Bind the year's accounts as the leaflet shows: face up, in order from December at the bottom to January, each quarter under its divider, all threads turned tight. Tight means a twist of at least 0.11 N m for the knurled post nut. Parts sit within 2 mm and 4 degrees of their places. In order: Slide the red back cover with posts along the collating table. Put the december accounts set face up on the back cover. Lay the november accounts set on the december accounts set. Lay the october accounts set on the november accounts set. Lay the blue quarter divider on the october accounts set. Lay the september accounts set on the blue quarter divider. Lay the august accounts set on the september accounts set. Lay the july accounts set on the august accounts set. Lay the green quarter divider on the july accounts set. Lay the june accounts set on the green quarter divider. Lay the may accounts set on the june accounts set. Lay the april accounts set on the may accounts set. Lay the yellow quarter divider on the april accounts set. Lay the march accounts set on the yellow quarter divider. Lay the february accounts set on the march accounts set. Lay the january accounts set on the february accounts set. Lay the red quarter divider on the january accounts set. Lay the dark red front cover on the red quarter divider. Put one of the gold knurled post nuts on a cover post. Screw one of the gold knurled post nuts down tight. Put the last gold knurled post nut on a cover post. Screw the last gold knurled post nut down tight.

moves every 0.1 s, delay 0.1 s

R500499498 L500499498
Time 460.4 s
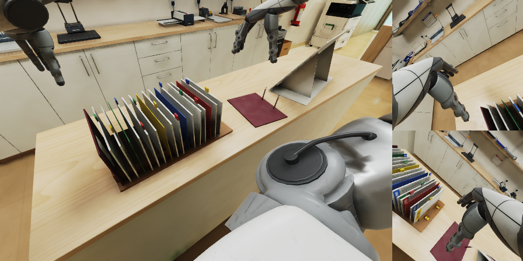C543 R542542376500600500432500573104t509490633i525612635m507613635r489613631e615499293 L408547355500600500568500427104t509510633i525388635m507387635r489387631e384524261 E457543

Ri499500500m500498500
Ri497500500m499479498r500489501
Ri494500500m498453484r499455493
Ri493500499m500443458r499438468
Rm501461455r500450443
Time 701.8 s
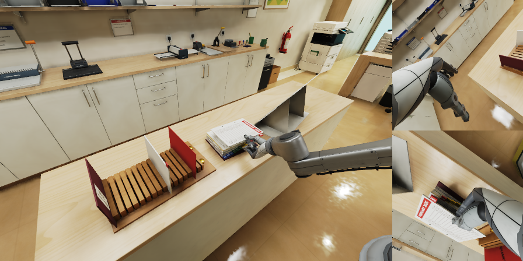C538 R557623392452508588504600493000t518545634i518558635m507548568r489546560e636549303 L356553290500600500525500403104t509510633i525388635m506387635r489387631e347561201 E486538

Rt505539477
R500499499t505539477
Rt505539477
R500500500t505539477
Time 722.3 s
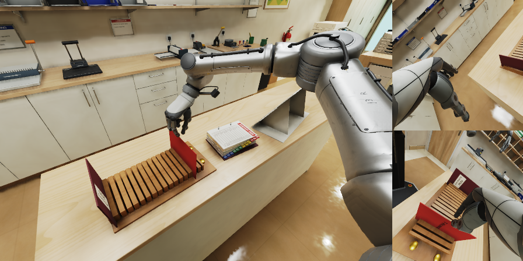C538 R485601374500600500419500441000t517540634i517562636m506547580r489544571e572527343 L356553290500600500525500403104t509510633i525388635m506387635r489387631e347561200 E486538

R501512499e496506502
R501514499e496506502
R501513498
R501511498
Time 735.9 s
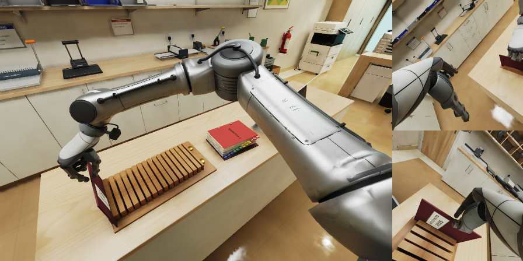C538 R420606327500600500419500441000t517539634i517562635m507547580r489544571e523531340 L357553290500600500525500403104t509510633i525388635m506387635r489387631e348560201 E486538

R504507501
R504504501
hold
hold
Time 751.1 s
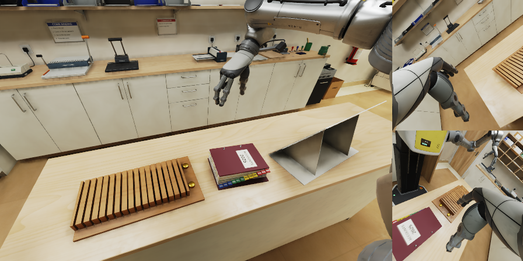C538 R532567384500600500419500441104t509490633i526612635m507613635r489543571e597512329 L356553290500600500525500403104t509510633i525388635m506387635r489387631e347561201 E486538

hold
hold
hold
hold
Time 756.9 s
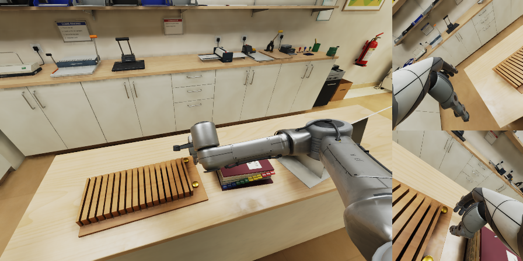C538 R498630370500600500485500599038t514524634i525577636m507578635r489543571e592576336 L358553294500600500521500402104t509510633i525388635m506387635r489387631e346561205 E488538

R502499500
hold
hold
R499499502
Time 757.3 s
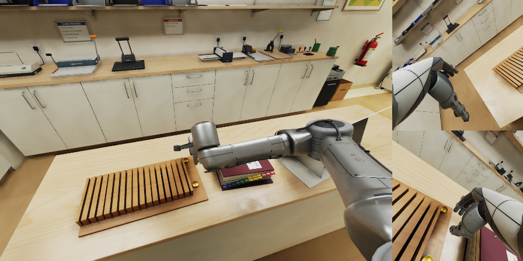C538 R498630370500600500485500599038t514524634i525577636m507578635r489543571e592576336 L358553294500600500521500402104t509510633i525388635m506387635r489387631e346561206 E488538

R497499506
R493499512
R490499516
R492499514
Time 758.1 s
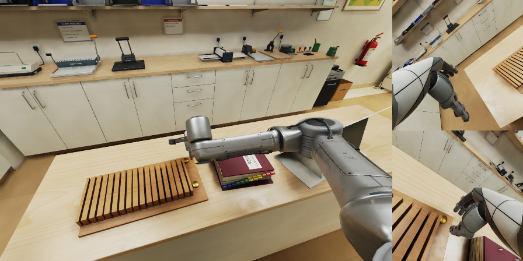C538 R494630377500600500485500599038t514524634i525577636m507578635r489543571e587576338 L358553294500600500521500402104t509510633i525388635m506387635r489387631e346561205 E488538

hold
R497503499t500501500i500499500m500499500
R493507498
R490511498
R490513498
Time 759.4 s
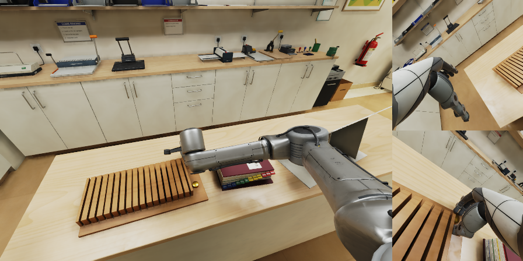C538 R488641377500600500485500599036t514525634i525576636m507577635r489543571e581583338 L358553294500600500521500402104t509510633i525388635m506387635r489387631e346561206 E488538

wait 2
Rt501504500i500496500m500497500
Rt501507500i500492500m500493500
Rt502511500i500489500m500491500
Rt501507500i500494500m500495500
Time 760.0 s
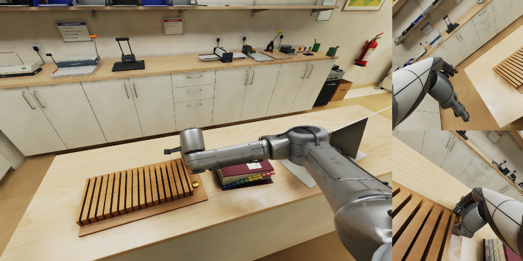C538 R488641377500600500484500599027t515527635i525569636m507570635r489543571e581583338 L358553295500600500521500402104t509510633i525388635m506387635r489387631e346561206 E488538

Rt501508499i500495499m500495500
Rt501505499i500498499m500499500
Rt501512497i499495499m500497499r500500499
Rt502520495i499492498m500494497r500500497
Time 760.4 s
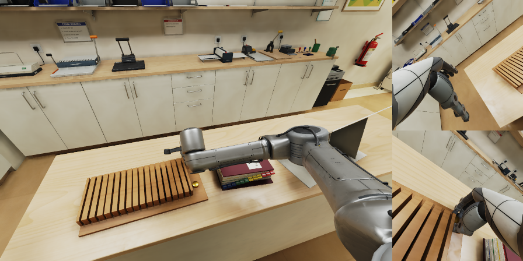C538 R488641377500600499484501599021t515529635i526566635m507567635r489543571e581583338 L358553295500600500521500402104t509510633i525388635m506387635r489387631e346561206 E488538

Rt502523493i499490497m500492496
Rt502522493r500500497
R501500500t502522493i498489496m500492497r500500497
R501495500t502521493r500500497
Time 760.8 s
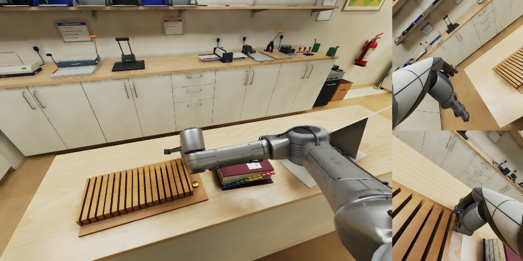C538 R488641377500600500484500599017t515532634i526565635m507566634r489544567e581583338 L358553295500600500521500402104t509510633i525388635m506387635r489387631e346561206 E488538

R501485500t502521493r500500497
R501471499t502521494r500501497
R502459499500497500500t502520494r500501497e504474506
R505449500500492500500t502520494r500501497e509465506
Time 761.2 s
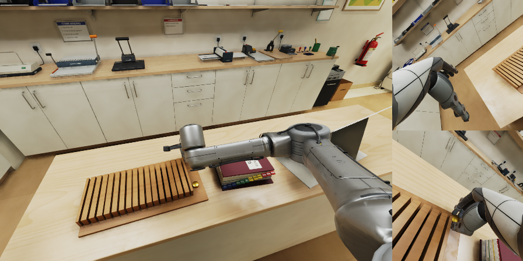C538 R488633376500600500484500599017t516532634i526565635m507566635r489544563e583577339 L358553294500600500521500402104t509510633i525388635m506387635r489387631e346561205 E488538

R516452502500485500500t502521494r500501498
R534465504500477500500t502521494
R549480505500472500500t502521494r500502499
R557492506500470500500t502520494m499492497
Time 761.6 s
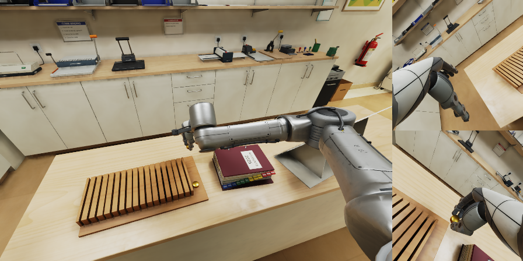C538 R498617378500600500460500592017t516532635i526565635m507566635r489545561e600564335 L359553294500600500521500402104t509510633i525388635m506387635r489387631e347560205 E488538

R558498506499469500500t502519494
R557500506499470500500t502519494e546470469
R557500507499470501500t502518494m500493497
R558499508499470501500t502518494
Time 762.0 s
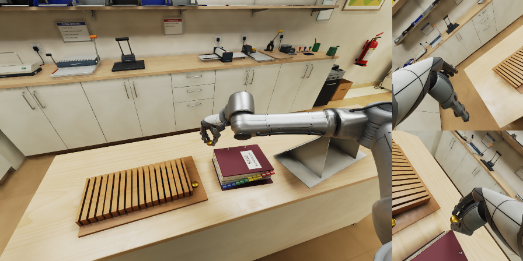C538 R523616381501600500421501562017t515532635i526565635m507566635r489547560e619553322 L358553294500600500521500402104t509510633i525388635m506387635r489387631e346561205 E488538

R559499508500471501500t501518495i498490497
R559499507500473500500t502520494i498489496
R556502506499479500500t502521494m499492497
R549507505499487501500t502520494i497488496
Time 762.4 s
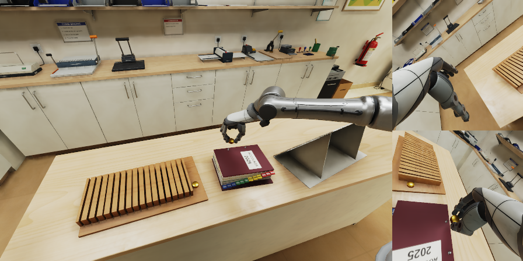C538 R544616384501600501405500532017t515532634i527565635m507566635r489547560e627547314 L358553295500600500521500402104t509510633i525388635m506387635r489387631e346561206 E488538

R536512504499493500500t502520494
R520514502t502520494
R507512500t502520494m500493497
R502507499t501519494
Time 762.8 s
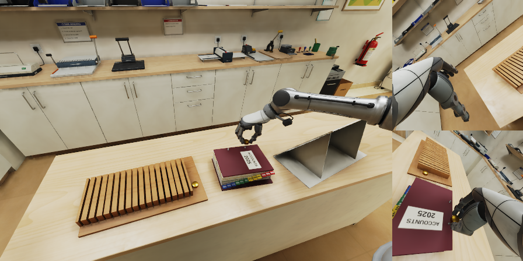C538 R556622385500600500403500523017t516532634i526565636m506566635r489547560e628549312 L358553295500600500521500402104t509510633i525388635m506387635r489387631e346561205 E488538

Rt501519494i498488496
Rt501519494
Rt501519494
Rt501519494
Rt501519494
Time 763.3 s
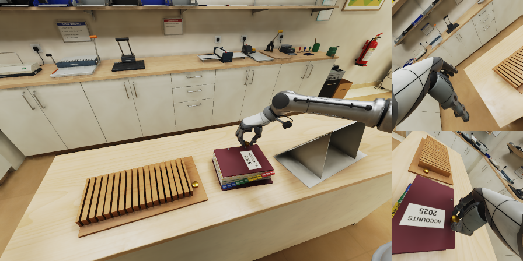C538 R556623385500600500403500523017t515532634i526565636m506566635r489547560e629550312 L358553295500600500521500402104t509510633i525388635m506387635r489387631e346561205 E488538

Rt501519494
Rt501519494
R500499499t501519494
Rt501519494
Rt501519494
R500499499t501519494
Rt501519494
Rt501519494
R500501499t501519494
R500503499t501519495
R501505499t500519495
R501505499t500519495
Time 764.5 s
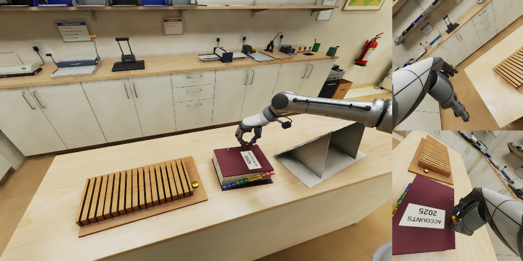C538 R556624385500600500403500523017t515532635i526565636m506566635r489547560e628550313 L358553295500600500521500402104t509510633i525388635m506387635r489387631e346561205 E488538

R500505500t500518494i498489496m500494497
R500503500t500517495m500495498
R500502498t500516495i498490496
Rt500518494
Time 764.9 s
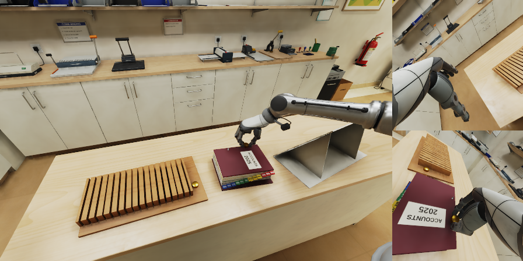C538 R556625386500600500403500523017t515531635i526565635m506566634r489547560e628551313 L358553295500600500521500402104t509510633i525388635m506387635r489387631e346561206 E488538

R501502498t500519494i498490496m500494498
R502503499t500521494i498489497
R501503499t500521494
R500504498t500521494i498488496m500493497
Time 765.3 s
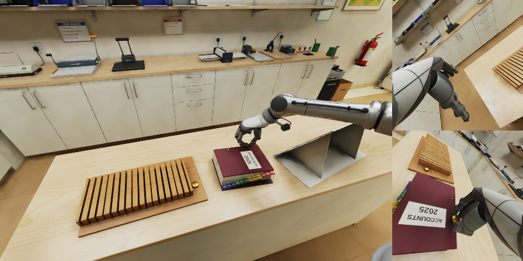C538 R556625386500600500403500523017t516532634i526565635m507566635r489547560e628551313 L358553295500600500521500402104t509510633i525388635m506387635r489387631e346561206 E488538

Rt500520494
R501505499t500520494
Rt500521494
Rt500521494
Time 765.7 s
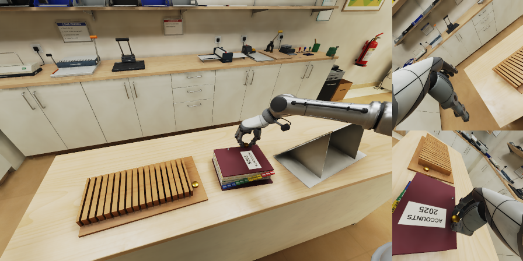C538 R556626386500600500403500523017t515532634i526564635m507565634r489547560e628551313 L358553295500600500521500402104t509510633i525388635m506387635r489387631e346561206 E488538

Rt500521493
Rt500521493
R501504498t500521493
R501500498t500521494
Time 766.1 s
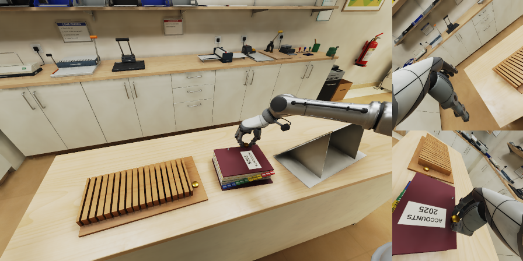C538 R556626386500600500403500523017t515532634i526564635m507565634r489547560e628551313 L358553295500600500521500402104t509510633i525388635m506387635r489387631e346561206 E488538

R501497498t500521494
R501494499t500521494
R500492499t500521494
R500493498t500521494
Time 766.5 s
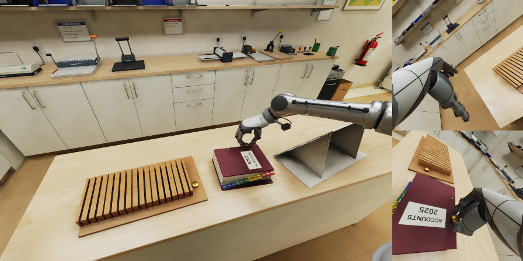C538 R556624385500600500403500523017t515532634i526565635m507565634r489547560e628550312 L358553295500600500521500402104t509510633i525388635m506387635r489387631e346561205 E488538

R500495498t500521494m499494498
Rt500521494
Rt500520494m500494498
R501499500t500520494
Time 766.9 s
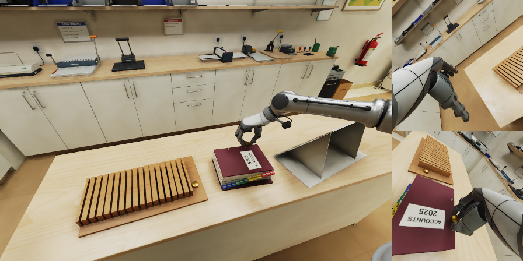C538 R556623385500600500403500523017t515532635i526565635m506566635r489547560e629550312 L358553295500600500521500402104t509510633i525388635m506387635r489387631e346561205 E488538

Rt500519494e498498502
Rt500518494m500494498
Rt500518495i498489496
Rt500518495
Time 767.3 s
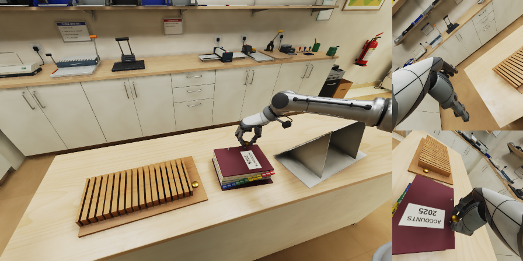C538 R556622385500600500403500523017t515532634i526565635m507566635r489547560e628549313 L358553294500600500521500402104t509510633i525388635m506387635r489387631e346561205 E488538

R501501499t500518494
R501503499t500518494
R500504499t500518495
R500505499t500519494i497488496
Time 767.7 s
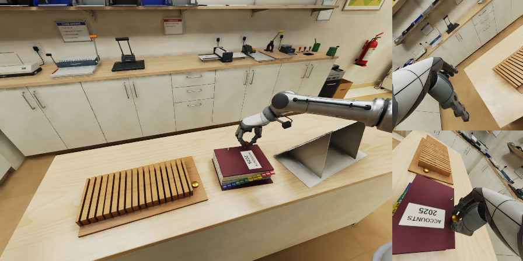C538 R556623385500600500403500523017t515532634i526565635m507566635r489547560e628550313 L358553295500600500521500402104t509510633i525388635m506387635r489387631e346561205 E488538

R499504499t500520494m499493497
R499503499t500521494
R499501498t500521494
R501501498t500521494
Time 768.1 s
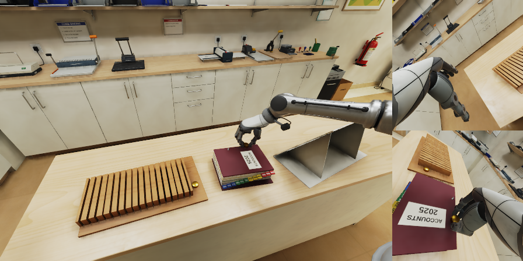C538 R555625385500600500403500523017t515532634i526565635m506565635r489547560e628550313 L358553295500600500521500402104t509510633i525388635m506387635r489387631e346561206 E488538

Rt500520494i498487495
R502500499t500519494
R502499499t499519495m500494498
R502499499t499518495i498488496
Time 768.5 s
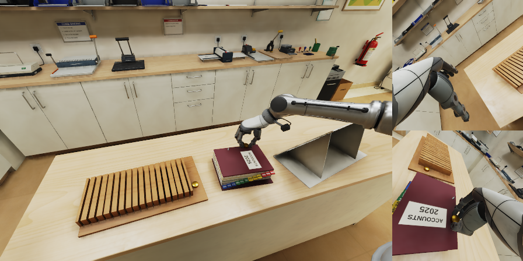C538 R556626385500600500403500523017t515532634i526565635m506565635r489547560e628551313 L358553295500600500521500402104t509510633i525388635m506387635r489387631e346561205 E488538

R502499500t499518495
R501500501t499517495m500494498
R500500501t499516495i497489496m500495497
R500500500t499515496i497490497m500495498
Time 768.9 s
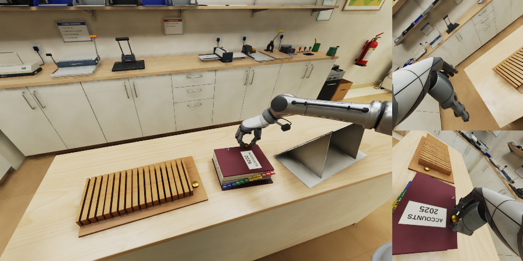C538 R556626385500600500403500523017t515532635i527565636m507566635r489547560e628551313 L358553295500600500521500402104t509510633i525388635m506387635r489387631e346561206 E488538

R500501499t499514496m500496498
R501501498t499515496i498489496
Rt499514496
R501500499t499514496
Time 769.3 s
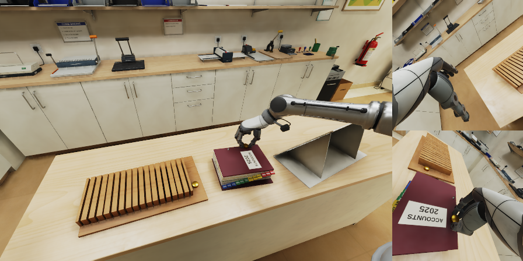C538 R556626385500600500403500523017t515532635i526565636m507566635r489547560e628551313 L358553295500600500521500402104t509510633i525388635m506387635r489387631e346561206 E488538

Rt499514496
Rt499515496i498488496
Rt499516495m500495498
Rt499516495
Rt499516495
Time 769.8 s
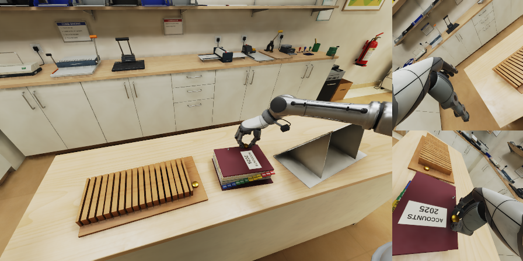C538 R556626385500600500403500523017t516532634i526565636m507566635r489547560e628551313 L358553295500600500521500402104t509510633i525388635m506387635r489387631e346561206 E488538

Rt499516495
R501499499500502500500t499517495i497487495
R502499499500511500500t499517495m500494498
R502499499501520500500t499518495
R502499499501528500500t499518494
R502499499501532500500t499518495i497486495m499494497
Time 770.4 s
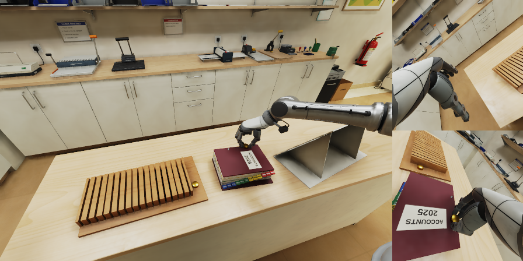C538 R556626385501600500409501542017t516533634i526566635m507566635r489547560e631549310 L358553294500600500521500402104t509510633i525388635m506387635r489387631e346561205 E488538

R501499499501533501500t499517495
R500499498501532501500t499517495
R501499499501533501500t499517495
R501499499501534500500t499518495
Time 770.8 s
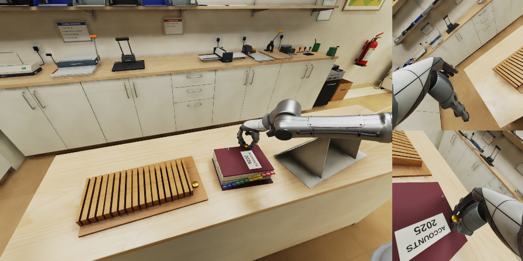C538 R556626385500600499437501578017t516533634i526566635m506566635r489547560e633551307 L358553295500600500521500402104t509510633i525388635m506387635r489387631e346561205 E488538

R501499499501536500500t499518495
R500499499501538500500t499518495e492517510
R500499499501541500500t499518495
R500499499500544500500t498517495
